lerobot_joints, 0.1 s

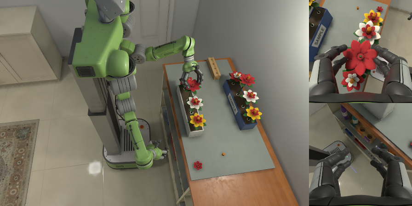R joints 73 -50 81 60 93 -148 30, 258 -353 106, 37 50 -78, 80 -59 0, 53, tips 18 -34 147, 18 35 147, -18 34 147, -18 -34 147. L joints -12 -28 84 66 71 -123 87, 486 -12 278, 22 -52 -82, -93 -38 0, 65, tips 18 42 147, 18 -40 146, -18 -43 146, -18 44 147. Torso joints 822. Base. Camera 179 -794 1314, 5 53 -85, 100 -6 2
{"right_j1.pos": 73.4, "right_j2.pos": -50.2, "right_j3.pos": 80.9, "right_j4.pos": 60.0, "right_j5.pos": 92.7, "right_j6.pos": -147.8, "right_j7.pos": 30.0, "right_grip.pos": 42, "right_thumb_x.pos": 18.4, "right_thumb_y.pos": -34.0, "right_thumb_z.pos": 146.7, "right_index_x.pos": 18.4, "right_index_y.pos": 34.6, "right_index_z.pos": 146.9, "right_middle_x.pos": -18.4, "right_middle_y.pos": 34.0, "right_middle_z.pos": 146.7, "right_ring_x.pos": -18.4, "right_ring_y.pos": -34.4, "right_ring_z.pos": 147.0, "left_j1.pos": -12.4, "left_j2.pos": -28.1, "left_j3.pos": 83.7, "left_j4.pos": 66.2, "left_j5.pos": 70.7, "left_j6.pos": -122.8, "left_j7.pos": 87.2, "left_grip.pos": 52, "left_thumb_x.pos": 18.3, "left_thumb_y.pos": 41.5, "left_thumb_z.pos": 146.7, "left_index_x.pos": 18.4, "left_index_y.pos": -39.7, "left_index_z.pos": 146.5, "left_middle_x.pos": -18.4, "left_middle_y.pos": -43.0, "left_middle_z.pos": 146.5, "left_ring_x.pos": -18.4, "left_ring_y.pos": 43.9, "left_ring_z.pos": 146.8, "t1.pos": 822.4, "forward.pos": 0.0, "left.pos": 0.0, "turn_left.pos": 0.0}

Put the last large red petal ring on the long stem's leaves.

{"right_j1.pos": 73.4, "right_j2.pos": -50.2, "right_j3.pos": 80.9, "right_j4.pos": 60.0, "right_j5.pos": 92.7, "right_j6.pos": -147.8, "right_j7.pos": 30.0, "right_grip.pos": 41, "right_thumb_x.pos": 18.4, "right_thumb_y.pos": -33.9, "right_thumb_z.pos": 146.7, "right_index_x.pos": 18.4, "right_index_y.pos": 34.8, "right_index_z.pos": 146.9, "right_middle_x.pos": -18.4, "right_middle_y.pos": 33.8, "right_middle_z.pos": 146.7, "right_ring_x.pos": -18.4, "right_ring_y.pos": -34.6, "right_ring_z.pos": 146.9, "left_j1.pos": -12.4, "left_j2.pos": -28.1, "left_j3.pos": 83.6, "left_j4.pos": 66.2, "left_j5.pos": 70.7, "left_j6.pos": -122.7, "left_j7.pos": 87.1, "left_grip.pos": 53, "left_thumb_x.pos": 18.3, "left_thumb_y.pos": 41.8, "left_thumb_z.pos": 146.7, "left_index_x.pos": 18.4, "left_index_y.pos": -40.0, "left_index_z.pos": 146.5, "left_middle_x.pos": -18.4, "left_middle_y.pos": -41.0, "left_middle_z.pos": 146.5, "left_ring_x.pos": -18.4, "left_ring_y.pos": 41.9, "left_ring_z.pos": 146.8, "t1.pos": 822.4, "forward.pos": 0.0, "left.pos": 0.1, "turn_left.pos": 0.0}
